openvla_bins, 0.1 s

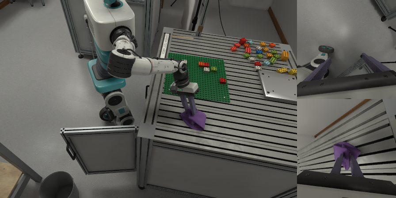R 216 62 989, 33 80 51, -72 -14 68, 28. L -200 -348 1777, -6 63 78, 68 -55 49, 128. Base. Camera 1790, 5 -63 -77

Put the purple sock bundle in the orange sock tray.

126 124 126 128 128 128 56 128 128 128 128 128 128 255 128 128 128
